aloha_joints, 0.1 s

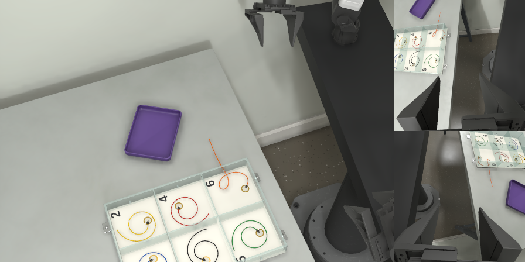R joints -20 -10 132 63 48 68, 279 -228 169, 17 65 -74, 98 -7 17, 75. L joints -29 -37 138 74 53 77, 231 239 199, 35 -49 -80, -93 -31 -22, 75. Camera 618 646 1237, -7 -52 -85, -98 19 -3
[-0.509, -0.639, 2.402, 1.295, 0.928, 1.341, 1.00, -0.355, -0.181, 2.310, 1.099, 0.843, 1.191, 1.00]

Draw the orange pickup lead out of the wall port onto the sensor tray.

[-0.509, -0.639, 2.402, 1.295, 0.928, 1.341, 1.00, -0.207, -0.184, 2.274, 1.000, 0.895, 1.253, 0.81]
